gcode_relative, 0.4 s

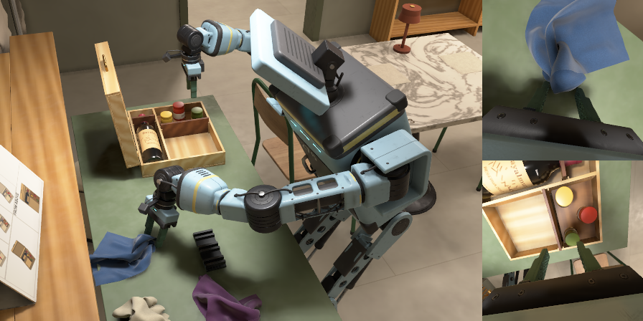R 307 -547 188, 0 1 -100, -14 -99 -1, 54. L 620 -66 15, 33 9 -94, 26 -97 0, 50. Base. Camera 888 1020 1192, -35 -70 -62, -90 43 3

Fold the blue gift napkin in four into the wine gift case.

T2 G91 G1 X0.1 Y0.0 Z0.0 A-0.1 B0.5 C0.0 S32.7
